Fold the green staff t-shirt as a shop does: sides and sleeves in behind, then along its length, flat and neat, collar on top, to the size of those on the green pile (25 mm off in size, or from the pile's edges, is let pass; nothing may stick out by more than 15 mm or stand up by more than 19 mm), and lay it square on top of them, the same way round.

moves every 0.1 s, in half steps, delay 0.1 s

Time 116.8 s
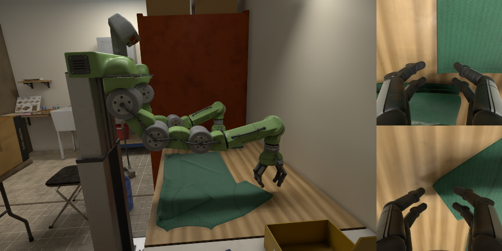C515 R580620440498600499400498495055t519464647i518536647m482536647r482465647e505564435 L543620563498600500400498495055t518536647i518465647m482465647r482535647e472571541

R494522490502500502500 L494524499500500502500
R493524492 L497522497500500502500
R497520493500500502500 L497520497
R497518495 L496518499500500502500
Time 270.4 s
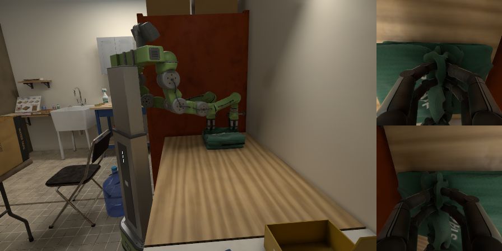C515 R581607625498597525505525403005t518487645i518508644m482508643r482489645e514555574 L538607623500600504495496600004t518512645i518492644m482492644r482510644e461552622

hold
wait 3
R498502502 L496502501
R499502504498500500500 L498504502
R499504506496500499500 L497506505498502500500
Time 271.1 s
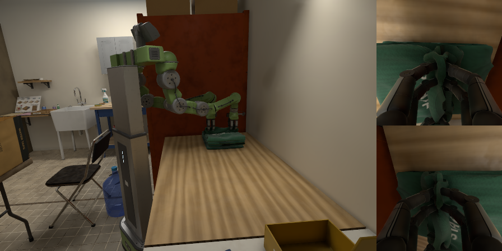C515 R581607625498597524505524403005t518487645i518508644m482508643r482489645e515555574 L538607624500600504495496600004t518512645i518492644m482492644r482510644e461552622

R498506508496500499500 L496506507
R498510510494500499500 L496508509498500500500
R497510512494502499500 L496510511
R497510514494500499500 L496510511498500500500
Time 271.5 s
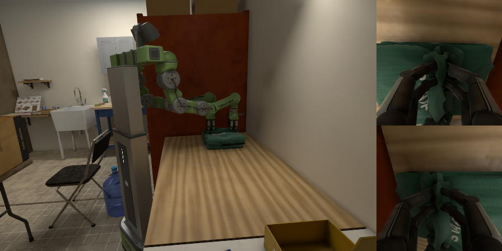C515 R582608627499598521505521402005t518487645i518508644m482508643r482489645e515554576 L538608625500600503495497600004t518512645i518492644m482492644r482510644e460553623

R497510514494500499500 L496510511
R497510516492500498500 L497508514498500500500
R497510516494500499500 L497508516
R497510516494500499500i500472483 L497510516498500502500
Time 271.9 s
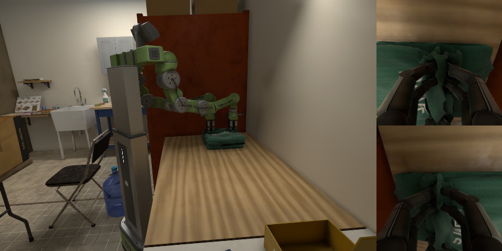C515 R581610630499599516505516401005t518487645i518508644m482509643r482489645e516553579 L538610628501600502495498600004t518512645i518492644m482492644r482510644e460554625

R497510516494500501500 L495510515
R497510516494500501500 L495508515
R494512517494500499500m500472484 L494510517
R494510517494500499500 L496512520500500500500
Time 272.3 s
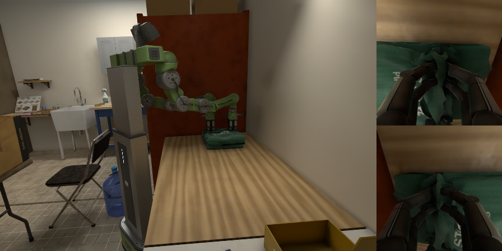C515 R582611632499599513505513401005t518487645i518508644m482509644r482489645e518551582 L538611630500600501495499600003t518512645i518492644m482492644r482510644e461554626

R494512517494502499500 L496512520
R496512518494502499500 L494512517
R496512518496500499500 L494512517
R495512513 L495512515
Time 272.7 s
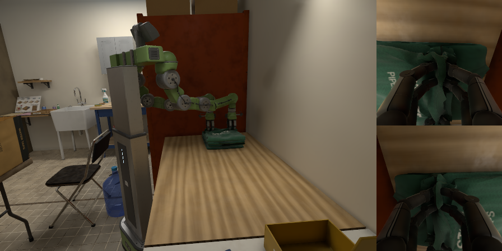C515 R581612635500600508505508400005t518487645i518509644m482509644r482489645e519549586 L538612633501600501495499600004t518512645i518492644m482492644r482510644e461554627

R496512509498500500500
R496512507
L494510507
hold
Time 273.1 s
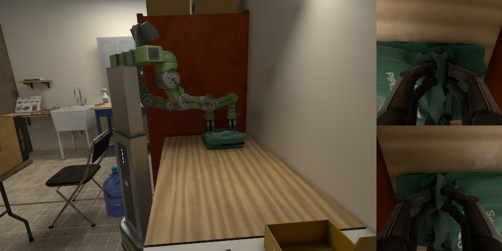C515 R581612636500600507505507400005t518487645i518509644m482509644r482489645e519548587 L538612634501600501495499600004t518512645i518492644m482492644r482510644e461554628

hold
hold
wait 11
R495508503502500500500 L495508505
R495506503 L495504505
